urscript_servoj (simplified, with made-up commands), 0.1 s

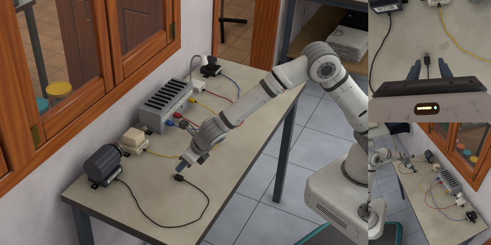R joints -63 34 97 -39 33 73, 421 535 830, 47 16 -87, 34 -94 1, 44. Torso joints 351. Camera -548 1255 1925, 64 -48 -60, -60 -80 -1
servoj([-1.0967, 0.5863, 1.6867, -0.6796, 0.5822, 1.2673])
rq_move(154)
set_torso([0.351])

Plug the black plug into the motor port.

servoj([-1.1165, 0.5939, 1.6901, -0.6952, 0.5830, 1.3035])
